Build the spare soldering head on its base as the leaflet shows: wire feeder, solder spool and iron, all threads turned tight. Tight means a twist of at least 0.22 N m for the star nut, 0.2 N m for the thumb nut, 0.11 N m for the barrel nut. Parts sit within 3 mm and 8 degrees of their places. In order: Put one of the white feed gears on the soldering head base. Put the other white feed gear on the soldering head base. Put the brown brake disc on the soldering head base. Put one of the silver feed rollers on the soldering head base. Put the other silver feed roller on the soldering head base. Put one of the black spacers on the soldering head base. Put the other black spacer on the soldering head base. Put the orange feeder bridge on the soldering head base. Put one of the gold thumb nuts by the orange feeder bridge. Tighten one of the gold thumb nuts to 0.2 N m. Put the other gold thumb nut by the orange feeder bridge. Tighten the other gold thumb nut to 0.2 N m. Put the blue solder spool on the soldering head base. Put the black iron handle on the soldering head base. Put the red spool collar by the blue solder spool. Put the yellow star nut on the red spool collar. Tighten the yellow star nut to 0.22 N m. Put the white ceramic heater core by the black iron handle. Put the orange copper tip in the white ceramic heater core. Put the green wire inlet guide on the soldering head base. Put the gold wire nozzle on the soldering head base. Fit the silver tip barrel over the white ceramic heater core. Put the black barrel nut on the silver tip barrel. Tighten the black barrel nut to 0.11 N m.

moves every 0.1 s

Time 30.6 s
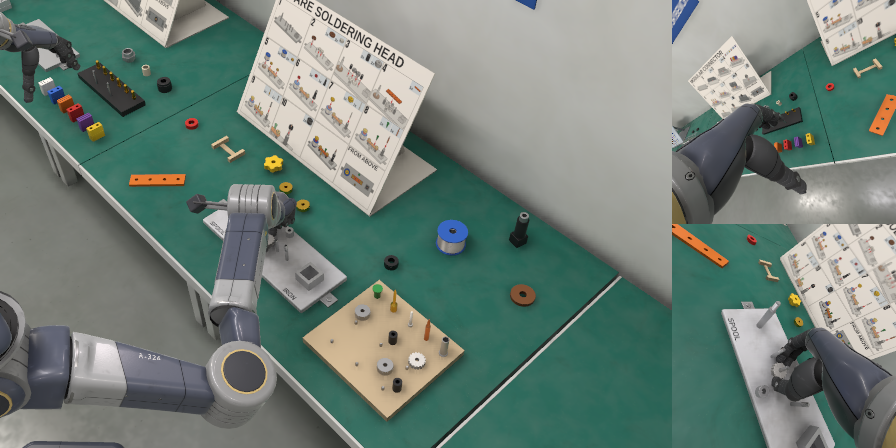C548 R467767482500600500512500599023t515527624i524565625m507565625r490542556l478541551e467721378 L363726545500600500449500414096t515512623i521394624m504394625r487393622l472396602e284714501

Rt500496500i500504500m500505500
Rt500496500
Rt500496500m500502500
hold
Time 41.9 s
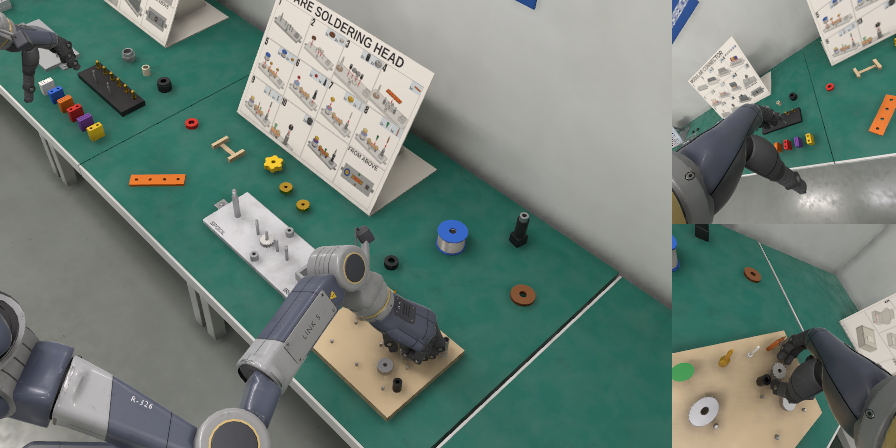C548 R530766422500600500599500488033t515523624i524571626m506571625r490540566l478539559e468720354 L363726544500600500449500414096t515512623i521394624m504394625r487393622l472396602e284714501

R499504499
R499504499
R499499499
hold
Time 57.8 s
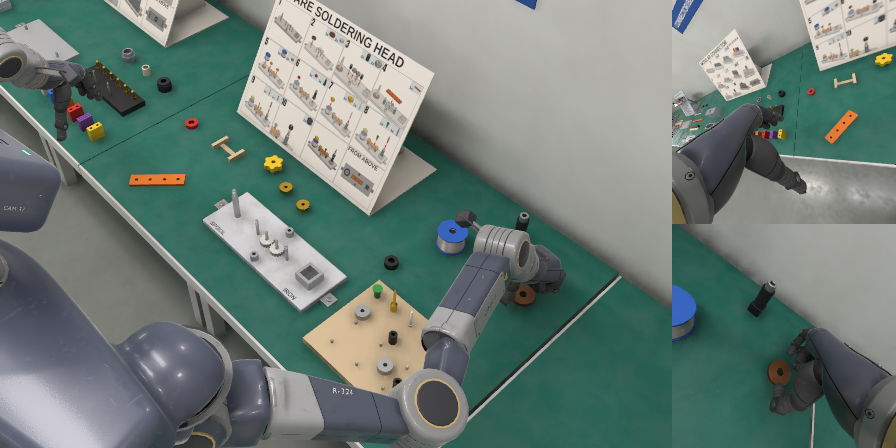C548 R582770454500600500579500561032t515515609i515579609m506544574r490540566l479539560e527718366 L382726519500600500470500405096t515512623i521394624m504394625r487393622l472396602e315714459

R500501498
R500503498
R501504497
R501504497
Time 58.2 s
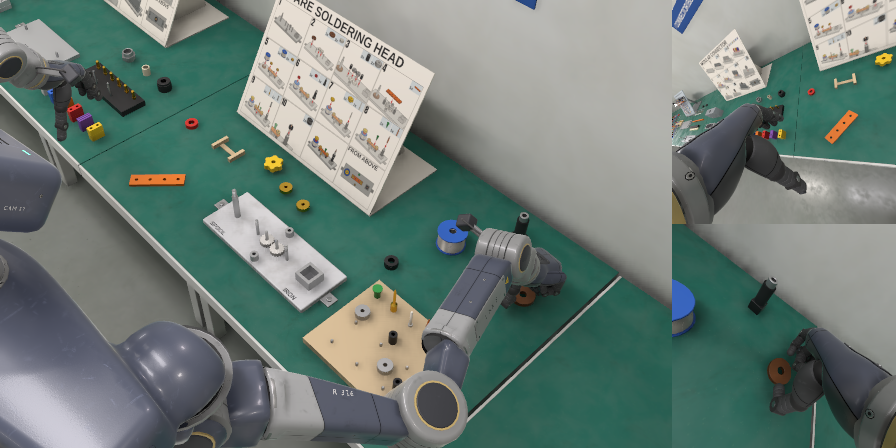C548 R582771453500600500579500562032t515515609i515579609m506544574r490540566l479539560e527719366 L382726519500600500470500405096t515512623i521394624m504394625r487393622l472396602e315714459

R500505497
R500505498
R500505499
R499504499
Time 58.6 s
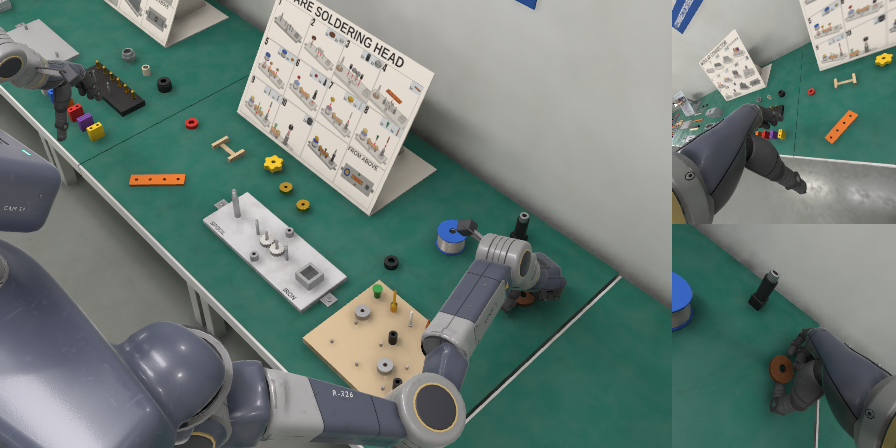C548 R583774453500600500579500562032t515515609i515579609m506544574r490540566l479539560e527720366 L382726519500600500470500405096t515512623i521394624m504394625r487393622l472396602e315714459

R499504499
R500504499
R499505499
R500500499i500501500
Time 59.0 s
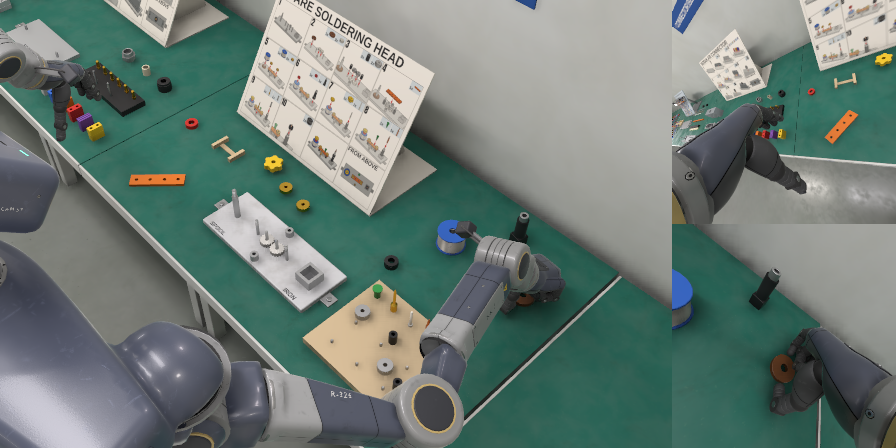C548 R582774453500600500579499562032t515515608i516579609m506544574r490540566l479539560e526720366 L382726519500600500470500405096t515512623i521394624m504394625r487393622l472396602e315714459

hold
hold
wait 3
Rt501502499i500498499
R499500499t501504498i501495499
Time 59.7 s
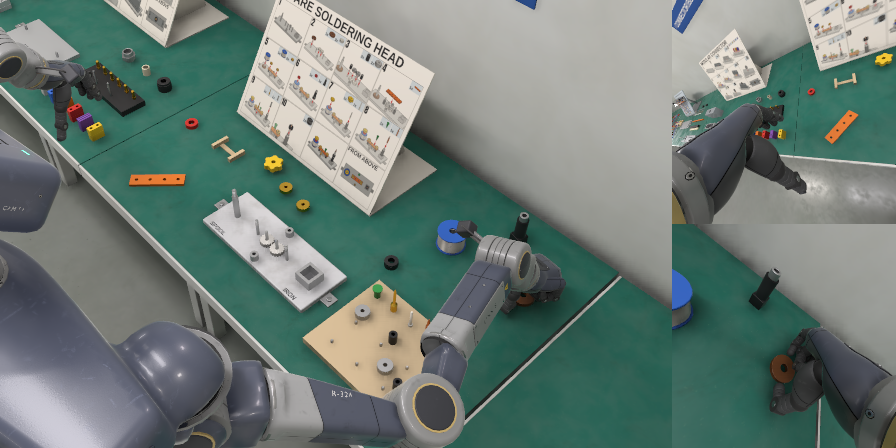C548 R583775453500600500579500562031t516515608i516578608m506544574r490540566l479539560e526720366 L382726519500600500470500405096t515512623i521394624m504394625r487393622l472396602e315714459

hold
Rt501503499
Rt501505500i501495500
Rt500502500i500499500
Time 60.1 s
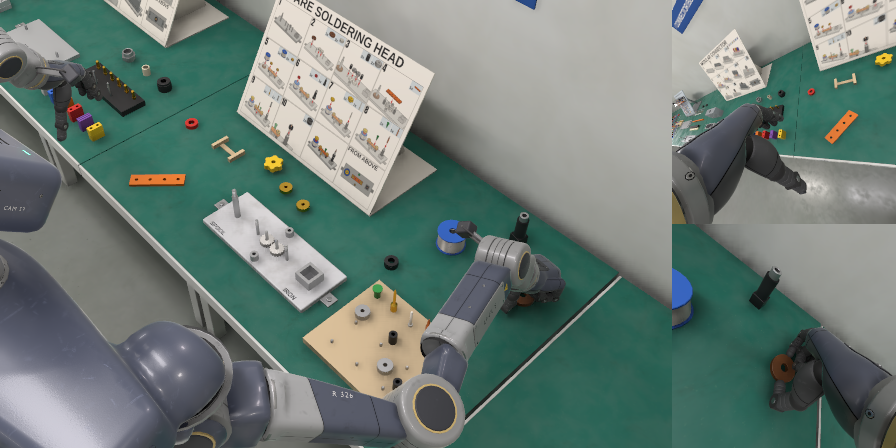C548 R583775453500600500579500562025t517519607i517574608m506544574r490540566l479539560e526720366 L382726519500600500470500405096t515512623i521394624m504394625r487393622l472396602e315714459

R500500499i500497499m500500499l500500499
Rt499504499i500495498m500500497r500500497l500500498
Rt500506498i501494497l501500497
R499500500i501494498m500500497r500500497
Rt501506499m500500497r500500497l501501497
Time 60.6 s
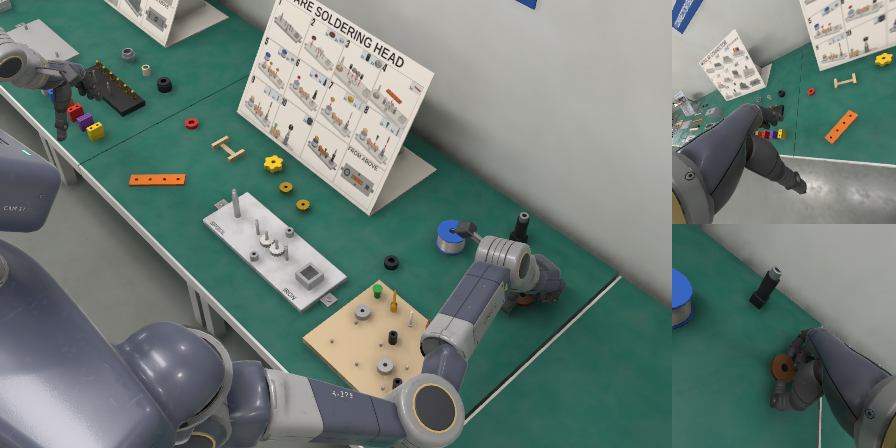C548 R583775453500600500579500562024t516520606i517573607m506544571r490540563l479539557e526720366 L382726519500600500470500405096t515512623i521394624m504394625r487393622l472396602e315714459

R499500499i501494499m500500497r500500497
Rm500500497r500500497l500500498
Rm500500497r500500497l500500498
R500501499
Rm500500497r500501497l500501498
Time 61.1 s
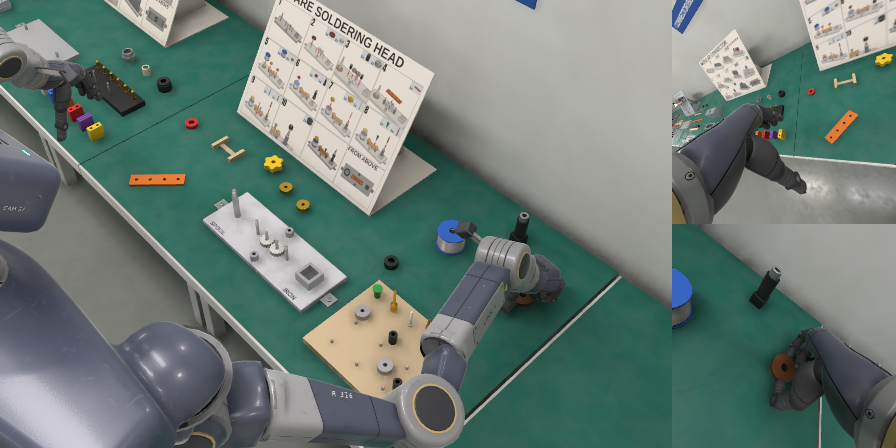C548 R583775453500600500579500562024t517520606i517573607m506544567r491540559l479540553e526721366 L382726519500600500470500405096t515512623i521394624m504394625r487393622l472396602e315714459

hold
Rm500500497l500501498
hold
Rm500501498r499501499l500501499
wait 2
R499497499r500502499
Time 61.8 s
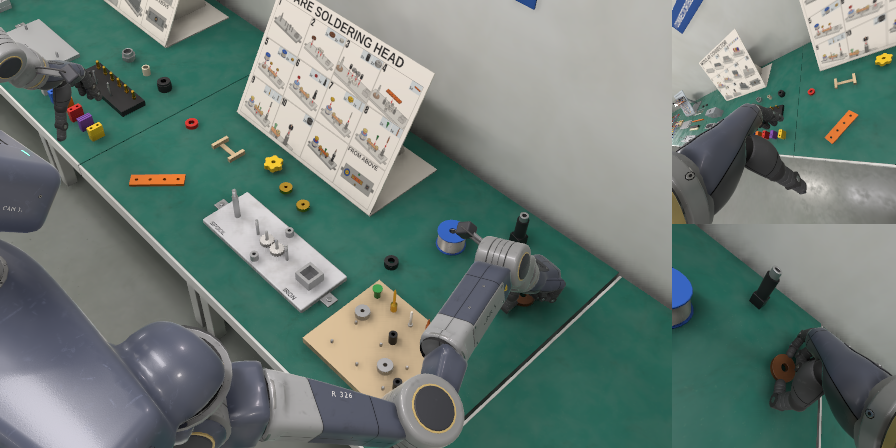C548 R583775453500600500579500562024t517520606i517573607m506545563r490542556l478542551e526721366 L382726519500600500470500405096t515512623i521394624m504394625r487393622l472396602e315714459

R499494499
R496489501
R491486503
R482485505
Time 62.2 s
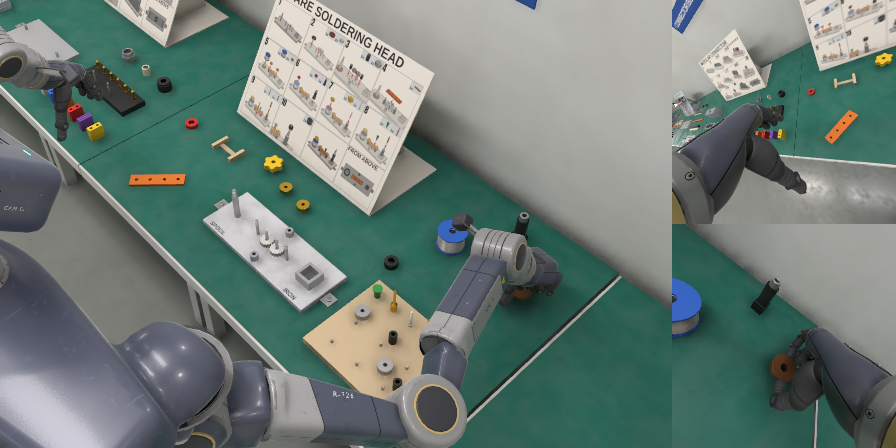C548 R580770454500600500579500562024t517520607i517573607m506545563r490543556l478542551e527719365 L382726519500600500470500405096t515512623i521394624m504394625r487393622l472396602e315714459

R472485509500499500500
R461487513e501498501
R452488517e500498505
R446487519500499500500e499499510
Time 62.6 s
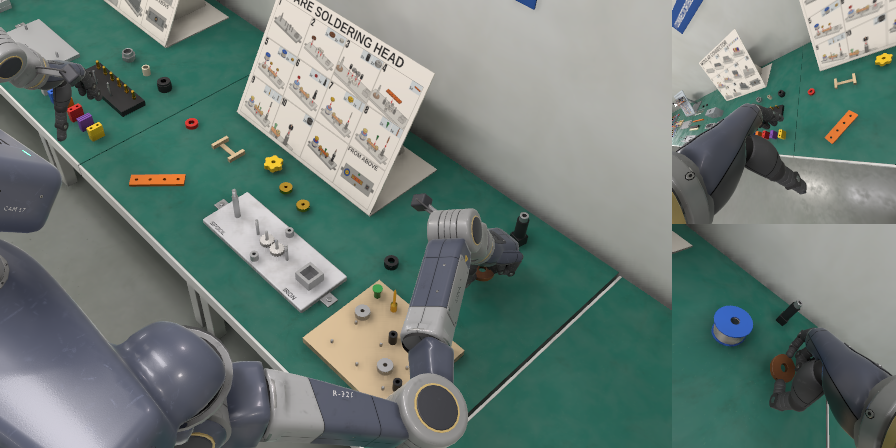C548 R561764461501600500578499563024t517520607i517573607m506545563r490543556l478542551e527719365 L382726519500600500470500405096t515512623i521394624m504394625r487393622l472396602e315714459

R442488520500498501500e498499515
R441489521e496500520
R440489521499499500500e495498525
R440489521499499500500e494495529
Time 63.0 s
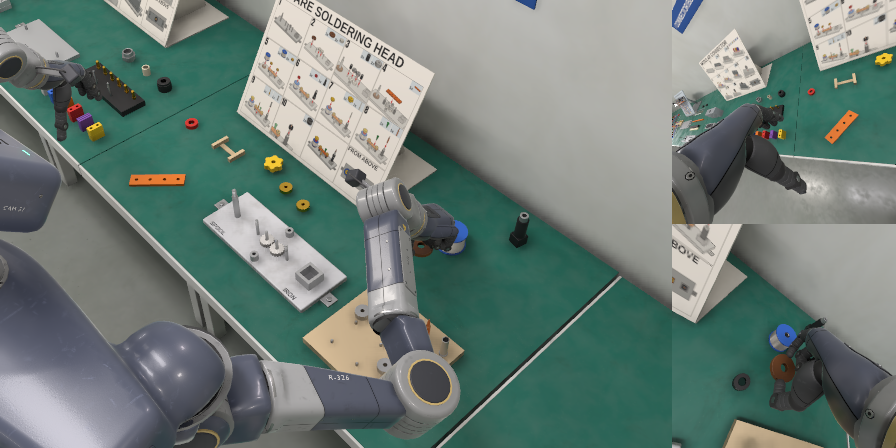C548 R534760470500600500577500564024t517520607i517573607m506545563r490543556l478542551e526719373 L382726519500600500470500405096t515512623i521394624m504394625r487393622l472396602e315714459

R440488521e491496532
R440487521500498501500e489495534
R441488520e486494536
R441489520500499500500e482493539
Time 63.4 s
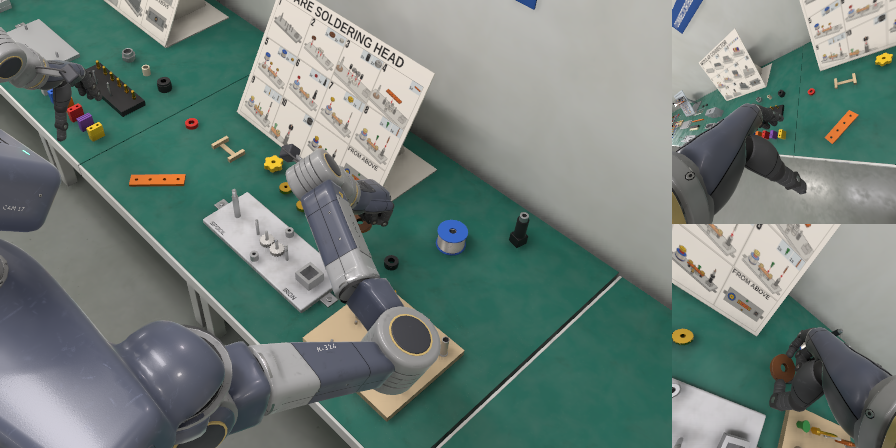C548 R508755479500600500576500565024t517520607i517573607m506545563r490543556l478542551e521716388 L382726519500600500470500405096t515512623i521394624m504394625r487393622l472396602e315714459

R441488521500499500500e478492540
R441488521500499500500e474491541
R441488520500498500500e470491540
R441488520e466490538
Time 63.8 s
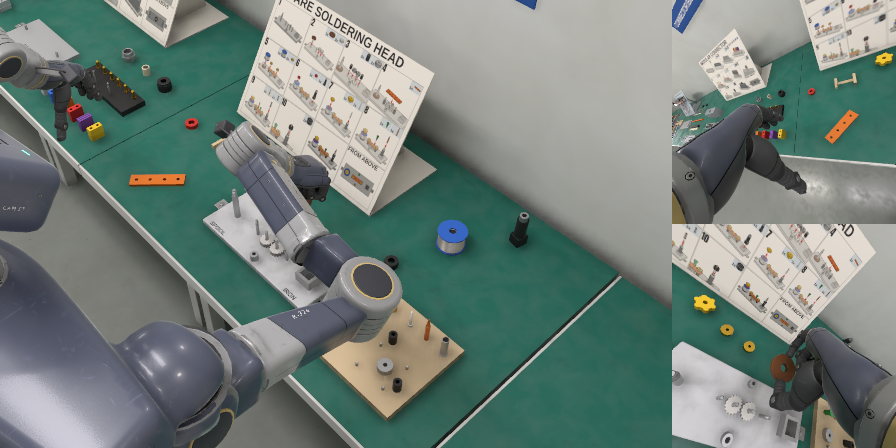C548 R481749489500600500574500567024t517520607i517573607m506545563r490543556l478542551e509712406 L382726519500600500470500405096t515512623i521394624m504394625r487393622l472396602e315714459

R442489520500499501500e462489536
R445494519e460491532
R449499517500499500500e461494526
R462507512
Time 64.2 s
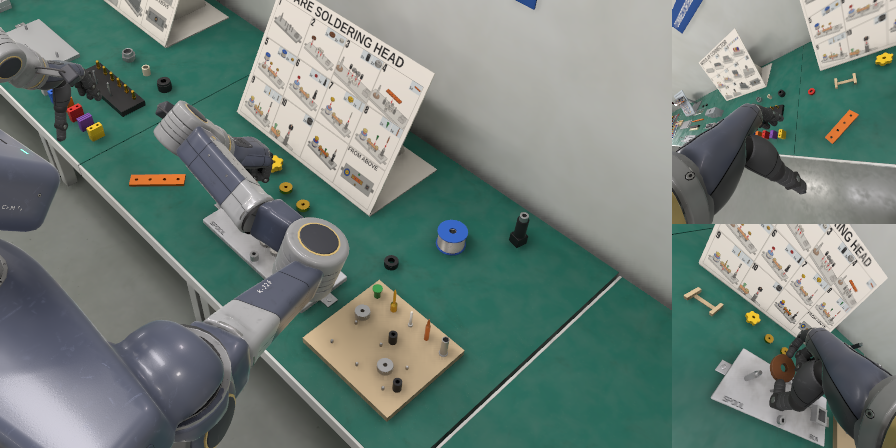C548 R457748497500600499573501568024t517520607i517573607m506545563r490543556l478542551e491708420 L382726519500600500470500405096t515512623i521394624m504394625r487393622l472396602e315714459

R477515507501499500500
R489512502
R497504500
Rt500506498
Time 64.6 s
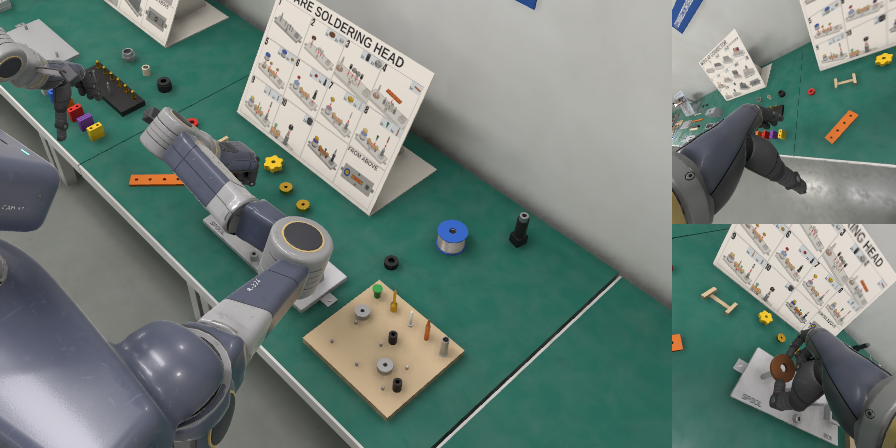C548 R452752499500600500573500568024t517520607i517573607m506545563r490543556l478542551e486710422 L382726519500600500470500405096t515512623i521394624m504394625r487393622l472396602e315714459

hold
hold
R501499497501500501500
R502499496501500502500
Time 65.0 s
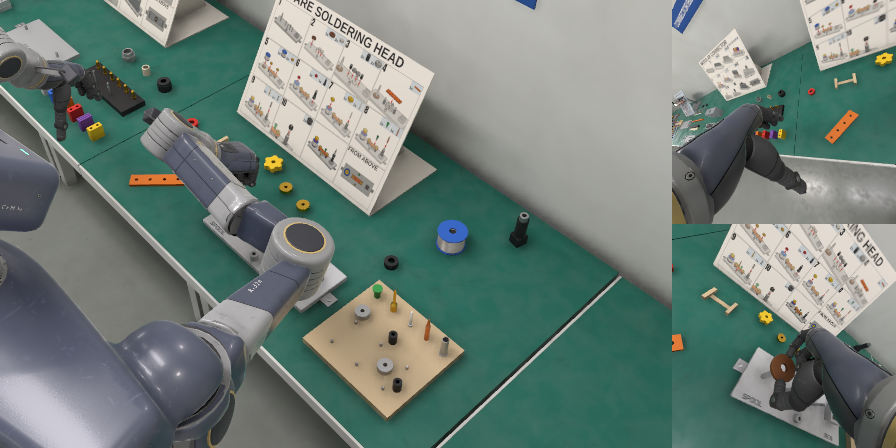C548 R452752498499600501573500568024t517520606i517573608m506545563r490543556l478542551e486710422 L382726519500600500470500405096t515512623i521394624m504394625r487393622l472396602e315714459

R502500497
R500501498
R500503499
R500504499
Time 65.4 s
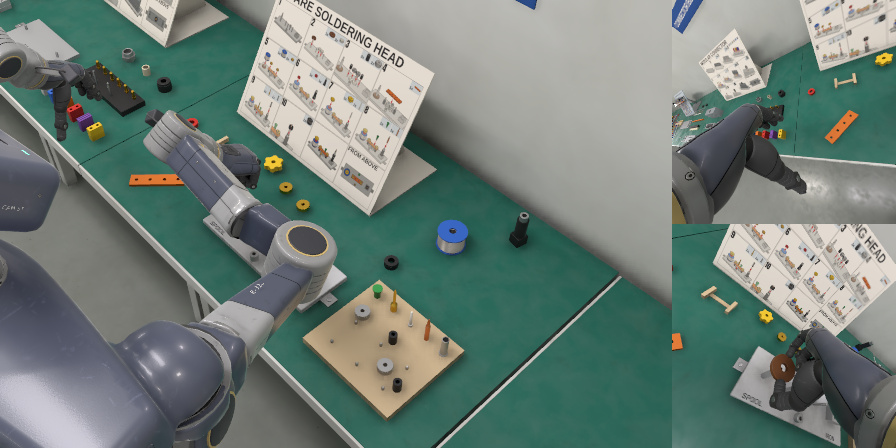C548 R453753498498600501573501568024t517520606i517573608m506545563r490543556l478542551e487711421 L382726519500600500470500405096t515512623i521394624m504394625r487393622l472396602e315714459

R500504499
R500504499
R500505498
R500505498
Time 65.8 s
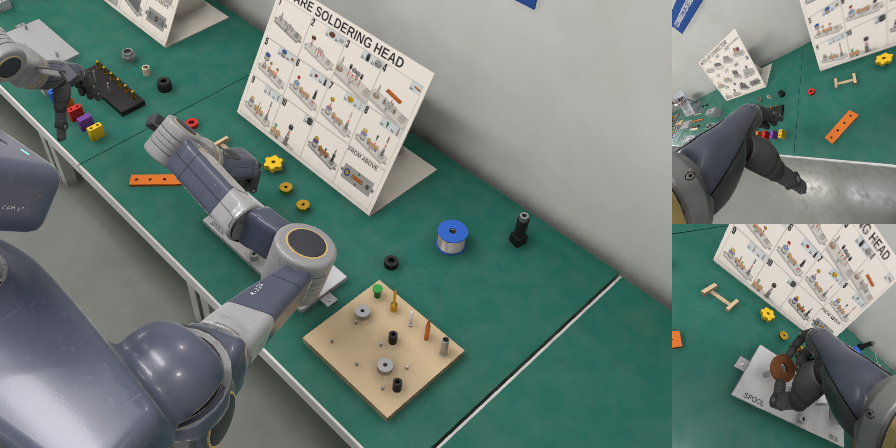C548 R453756498498600501573501568024t517520606i517573608m506545563r490543556l478542551e487713421 L382726519500600500470500405096t515512623i521394624m504394625r487393622l472396602e315714459

R500504499
R501505499
R501505498
R501504498
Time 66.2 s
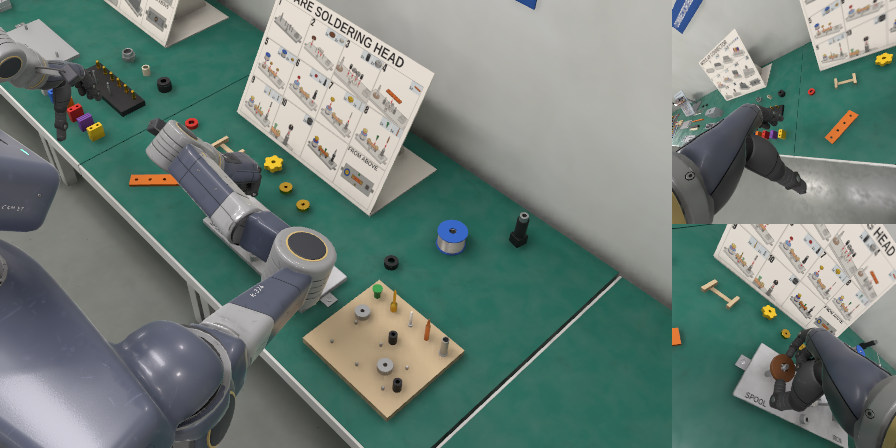C548 R453758498498600500573501568024t517520606i517573608m506545563r490543556l478542551e487714420 L382726519500600500470500405096t515512623i521394624m504394625r487393622l472396602e315714459

R500504499
R500505499
R500505499
R500504499
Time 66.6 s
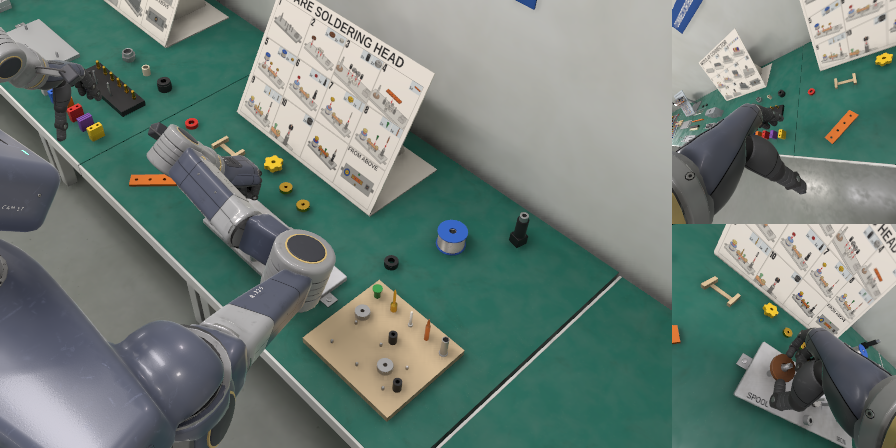C548 R453761498498600501573501568024t517520606i517573608m506545563r490543556l478542551e487715420 L382726519500600500470500405096t515512623i521394624m504394625r487393622l472396602e315714459

R500504498
R500505498
R500505499e500499500
R500504499
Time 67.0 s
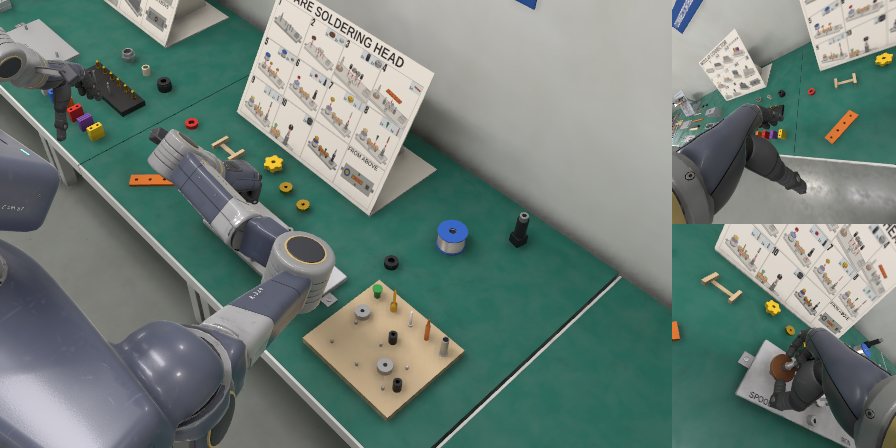C548 R453763498498600501573501568024t517520606i517573608m506545563r490543556l478542551e486716420 L382726519500600500470500405096t515512623i521394624m504394625r487393622l472396602e315714459

R501504499
R501505499
R500504499
R500504498
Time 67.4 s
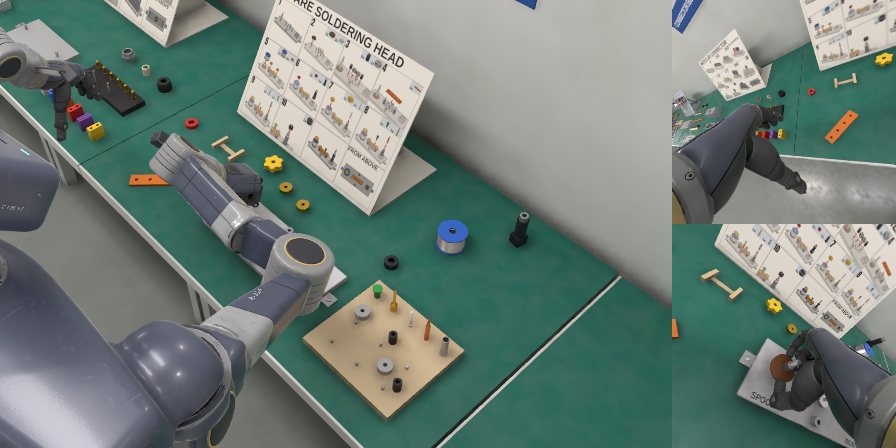C548 R453765498498600501573501568024t517520606i517573608m506545563r490543556l478542551e486716420 L382726519500600500470500405096t515512623i521394624m504394625r487393622l472396602e315714459

R500505498
R500505499
R500505499
R500505499
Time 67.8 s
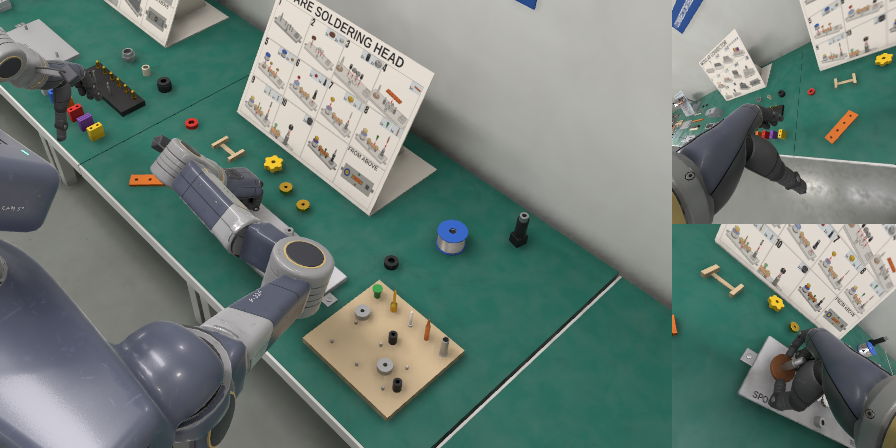C548 R453768498498600501573501568024t517520606i517573608m506545562r490543556l478542551e486718419 L382726519500600500470500405096t515512623i521394624m504394625r487393622l472396602e315714459

R500505499
R500505499
R500504499
R500504499
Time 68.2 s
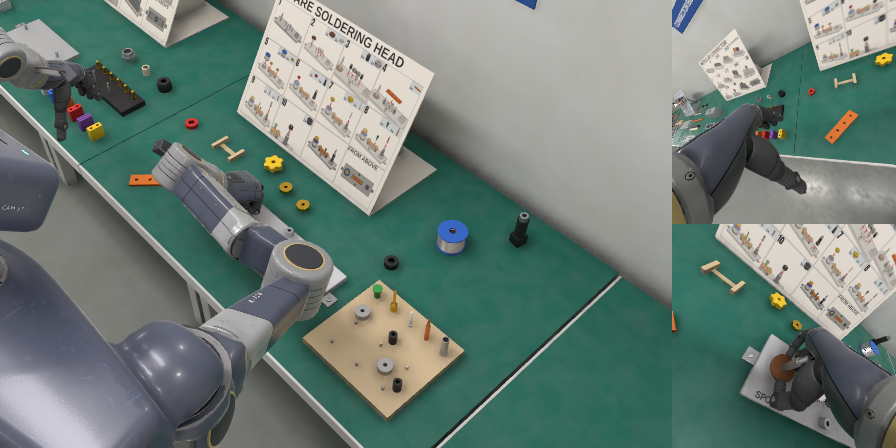C548 R453770498498600501573501568024t517520606i517573608m506545562r490543556l478542551e486719419 L382726519500600500470500405096t515512623i521394624m504394625r487393622l472396602e315714459

R500505499
R500505498
R500503498
hold
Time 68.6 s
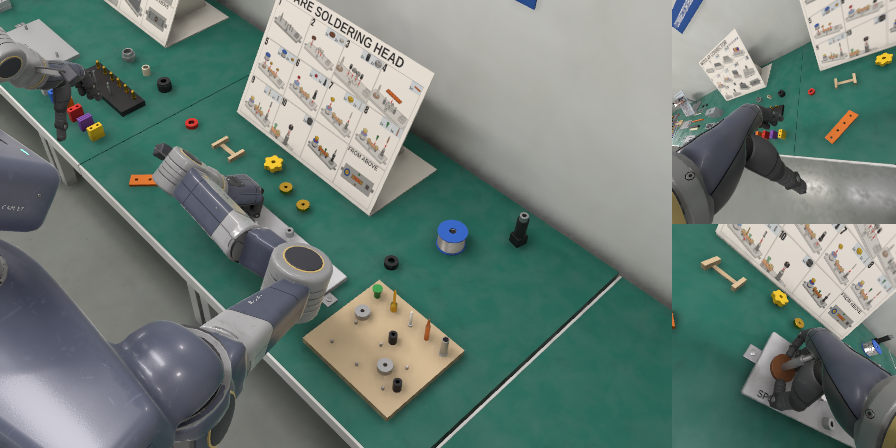C548 R453772498498600501573501568024t517520606i516574608m506545562r490543556l478542551e486720419 L382726519500600500470500405096t515512623i521394624m504394625r487393622l472396602e315714459

hold
Rt499504499i500496499
Rt500501500i500499500
Rt500499500i500501500
Rt500497500i500502500
R500500499t499496500i500503500
Rt498495502i499505502m500500502r500499501l500499501
Rt499496502i499505502m500500503r500499502
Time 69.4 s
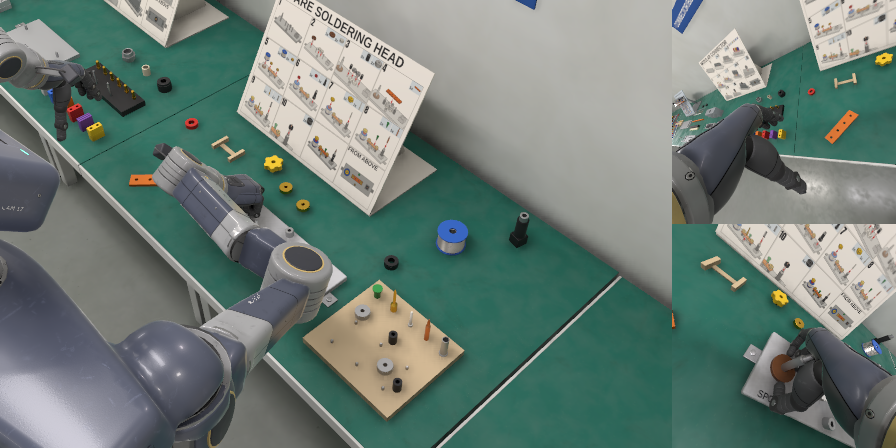C548 R453772498498600501573501568030t515515607i516577608m506545563r490543556l478541551e486720419 L382726519500600500470500405096t515512623i521394624m504394625r487393622l472396602e315714459

Rt500498501i499505502m500499509r500498506l500498505
Ri499505502r500499504l501499504
R501501499500500500500m500498509r500498507l501498504
R501497499m500500509r500499505l501499504
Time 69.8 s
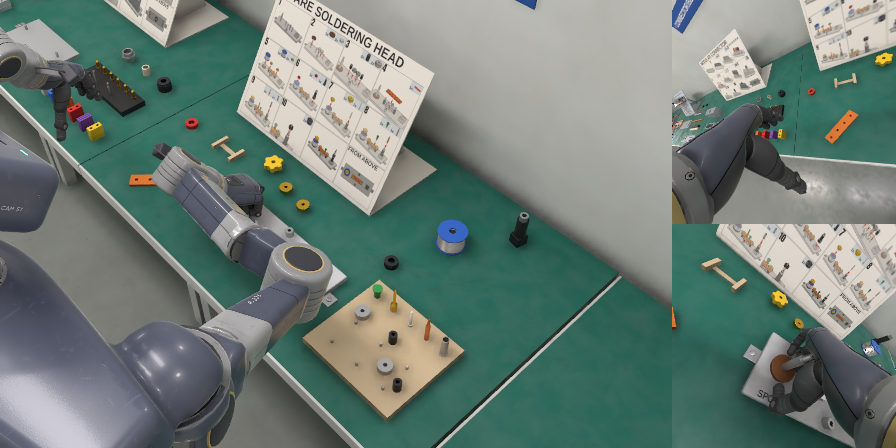C548 R453771498498600501573500569032t516514608i516580609m506543573r490540563l479539556e486720419 L382726519500600500470500405096t515512623i521394624m504394625r487393622l472396602e315714459

R501488499i499503501m500501508l500500504
R500477499i500501500r500500502
R500468499i500498499m500500499e502483505
R500465499m500500498e502482505
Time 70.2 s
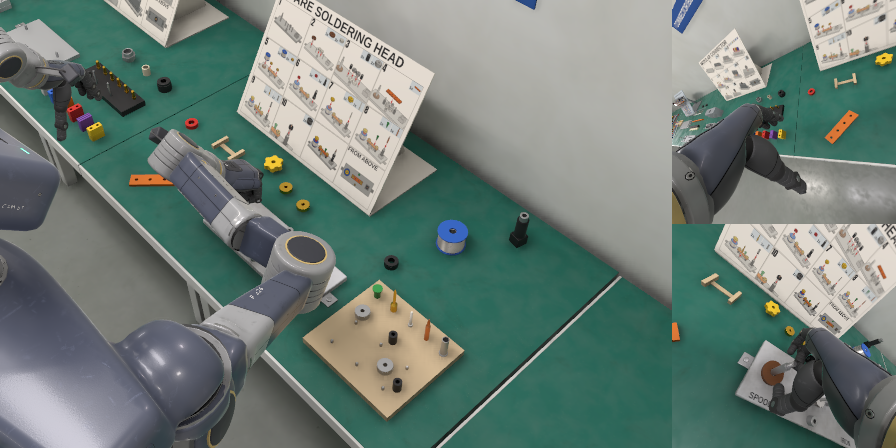C548 R453760498498600501573500569033t516514608i515581610m506544578r490540566l478539560e487716420 L382726519500600500470500405096t515512623i521394624m504394625r487393622l472396602e315714459

R500470498i500498499m500500495e501486504
R500479498e500490503
R501490499i500499500
hold
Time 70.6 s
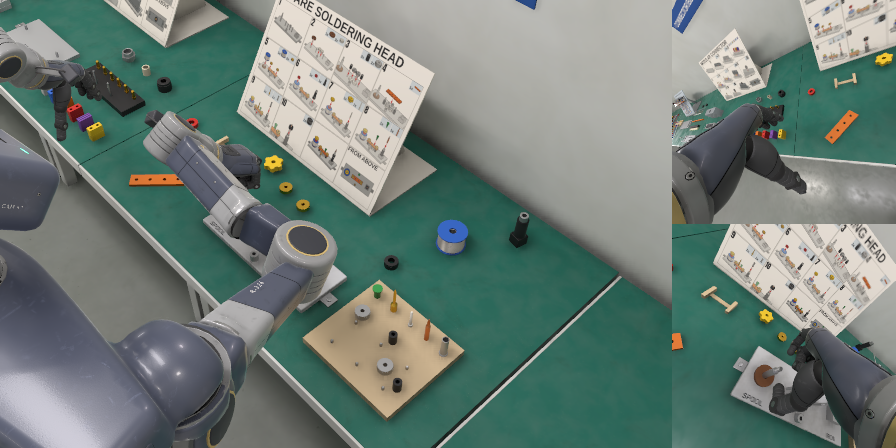C548 R453753498498600501573501568033t516514608i515580609m506544574r490540566l478539560e487711421 L382726519500600500470500405096t515512623i521394624m504394625r487393622l472396602e315713459

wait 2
Rt500499503i500502504m500500503
Rt502493510i501510511m499502517
Rt500485515i504519515m498518539
Rt498478512i505521510m499550546
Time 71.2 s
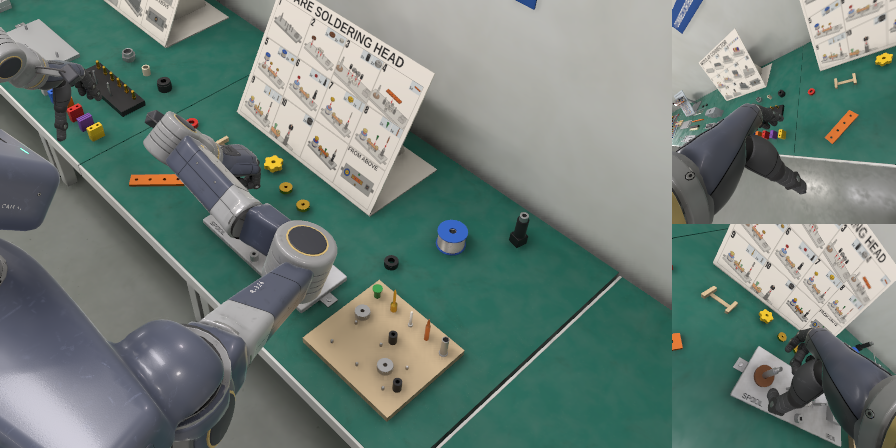C548 R453753498498600501573501568054t517504621i517595623m505551603r490540566l478539560e487711421 L382726519500600500470500405096t515512623i521394624m504394625r487393622l472396602e315714459

Rt499481506i505512505m501554534
Ri505504501m502543513
Rt500495499i504503500m501522501
hold
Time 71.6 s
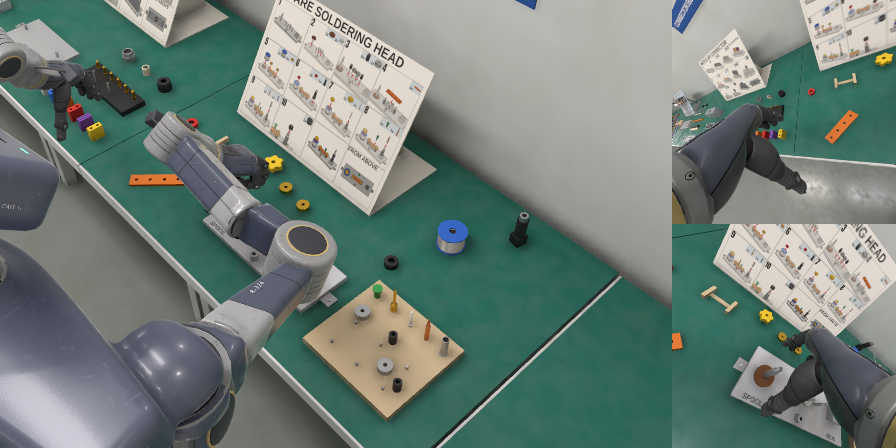C548 R453753498498600501573501568096t516489623i523603625m506604626r490540566l478539560e487711421 L382726519500600500470500405096t515512623i521394624m504394625r487393622l472396602e315714459

hold
hold
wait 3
R507499490t500504502i500498501m500499500
R515500480t500515502i500490501m500490500
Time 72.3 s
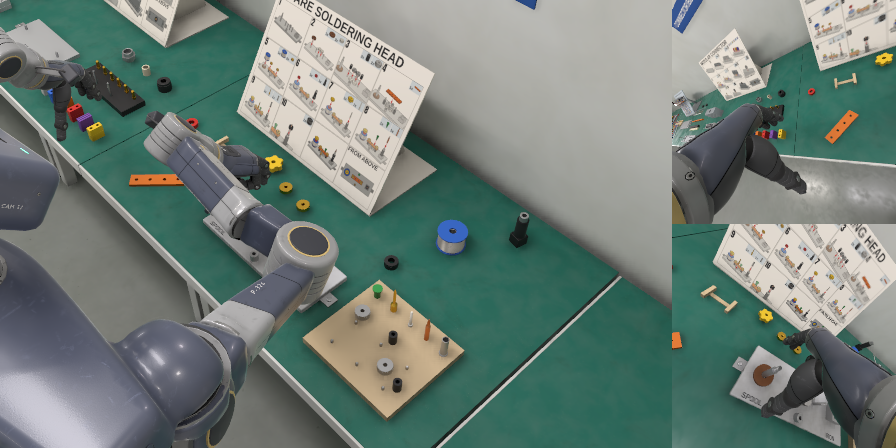C548 R454753497498600501573501569096t515488623i524605625m506606626r490540566l478539560e489712420 L382726520500600500470500405096t515512623i521394624m504394625r487393622l472396602e315713459

R524501469t500516502i500488501m500488500
R530502461t500512501i500488500m500489500e536510473
R534502457t500505500i500490500m500489500e538508468
R534502455t500504500i500489500m500489500e535510464
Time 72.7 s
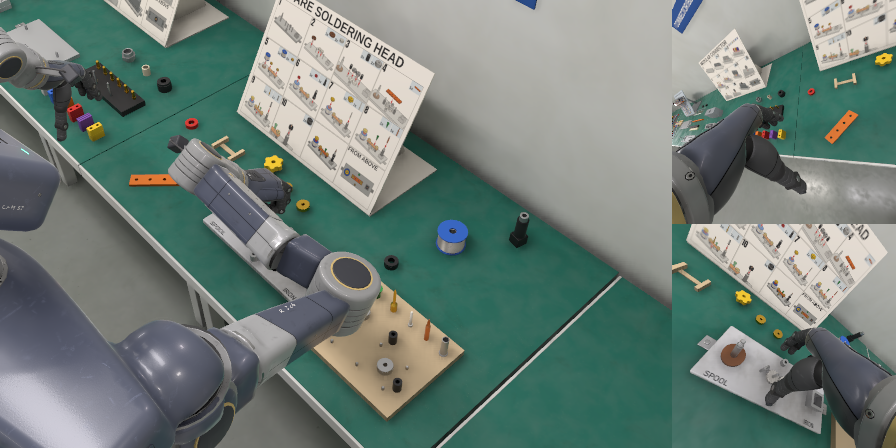C548 R466754481498600501573500568073t515504626i524590626m506592626r490540566l478539560e504716408 L382726519500600500470500405096t515512623i521394624m504394625r487393622l472396602e315714459

R534502455t500500498i500489500m500488500e532510460
R535502455499500499500t500500498i500489500m500488500e530509457
R535502455t500506499i500489500m500488500e527508454
R535503455t500510500i500495500m501493500e523507450
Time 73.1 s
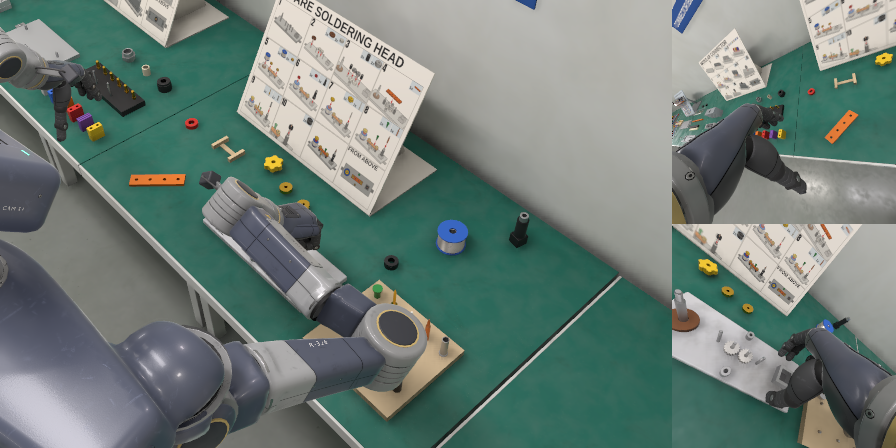C548 R482755462499600501573500569056t515506625i524576626m506577626r490540566l478539560e518721389 L382726519500600500470500405096t515512623i521394624m504394625r487393622l472396602e315714459

R535502456t500511500i500495500m501494500e520505446
R535502456t500511500e515504443
R534502455t499500500e510502440
R534502455t500504499i500496499m499496499r500500499l501500499e504502437
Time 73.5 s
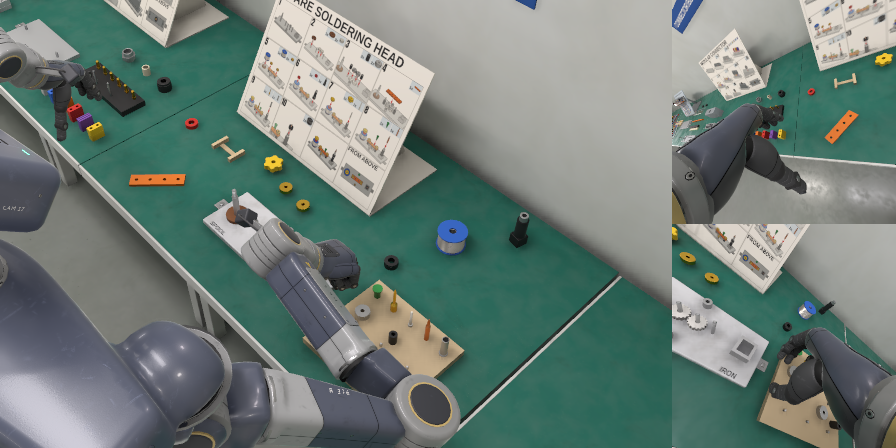C548 R498756442499600501573500568039t515518625i524571626m507571626r490540566l478539560e526723362 L382726519500600500470500405096t515512623i521394624m504394625r487393622l472396602e315714459

R534503456t500503500i500499500m500499500r500500501l501500500e498501435
R534503457t500504499i500499499m500499499r499500500e492497436
R532503460499501499500t500507499i500498499m500498499r500500499l500500499e488497441
R528505464t500501500i500501500m500501500r499500500l500499500e484497449
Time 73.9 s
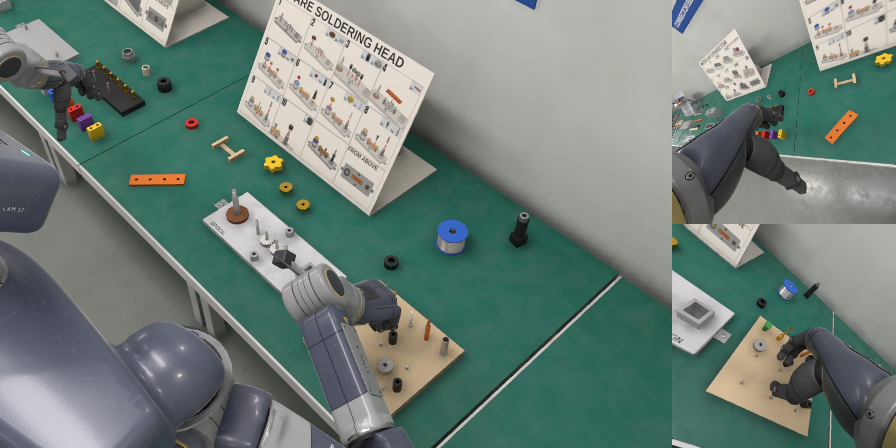C548 R513758424500600501573500568033t515521624i524569625m506569625r490540566l479539559e523722333 L382726519500600500470500405096t515512623i521394624m504394625r487393622l472396602e315714459

R521507472t500501501r500500501
R514508481r500500501l500500501
R507506490t500501500
hold
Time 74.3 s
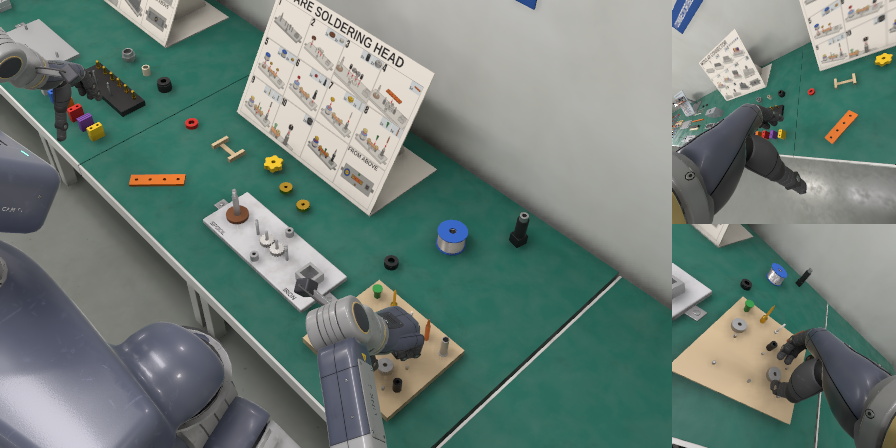C548 R520761415500600500573500568033t515522625i524571625m506571625r490540566l479539560e517722320 L382726519500600500470500405096t515512623i521394624m504394625r487393622l472396602e315714459

hold
hold
hold
hold
R499504498
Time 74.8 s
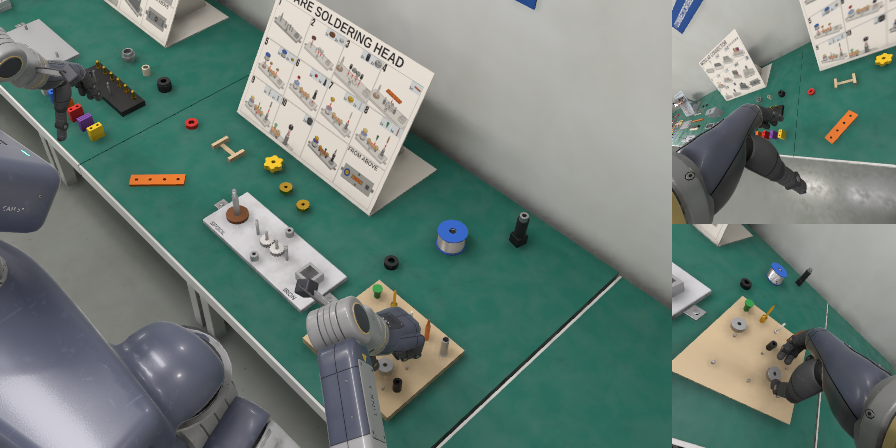C548 R520761415500600500573500568033t515523624i524571625m506571625r490540566l479539560e517722320 L382726519500600500470500405096t515512623i521394624m504394625r487393622l472396602e315714459

R499510498500499500500
R500512498
R500511498
R499506499
